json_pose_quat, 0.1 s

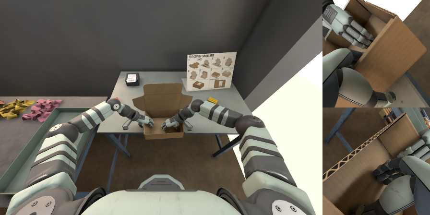R 462 -57 794, 1 1 -100, -10 99 1, 62, tips 14 0 104, 18 75 105, 4 74 105, -11 77 102. L 474 106 808, 0 -1 -100, -6 100 -1, 52, tips 13 -13 104, 18 -77 105, 3 -78 105, -11 -74 102. Base. Head 0 52. Camera 125 0 1465, 62 0 -79, 0 -100 0
{"right": {"position": [0.462, -0.057, 0.794], "rotation": [0.003, -0.050, 0.999, 0.004], "gripper": 0.062, "thumb": [0.014, 0.000, 0.104], "index": [0.018, 0.075, 0.105], "middle": [0.004, 0.074, 0.105], "ring": [-0.011, 0.077, 0.102]}, "left": {"position": [0.474, 0.106, 0.808], "rotation": [0.001, -0.030, 1.000, -0.003], "gripper": 0.052, "thumb": [0.013, -0.013, 0.104], "index": [0.018, -0.077, 0.105], "middle": [0.003, -0.078, 0.105], "ring": [-0.011, -0.074, 0.102]}, "base": [0.000, 0.000, 0.000], "head": [0.001, 0.908]}

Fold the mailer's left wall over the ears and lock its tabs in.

{"right": {"position": [0.460, -0.062, 0.778], "rotation": [-0.003, -0.048, 0.999, 0.000], "gripper": 0.060, "thumb": [0.013, 0.003, 0.105], "index": [0.018, 0.076, 0.105], "middle": [0.003, 0.076, 0.105]}, "left": {"position": [0.475, 0.111, 0.802], "rotation": [0.000, -0.030, 1.000, 0.001], "gripper": 0.049, "thumb": [0.013, -0.016, 0.104], "index": [0.018, -0.076, 0.105], "middle": [0.003, -0.079, 0.105], "ring": [-0.011, -0.073, 0.102]}}
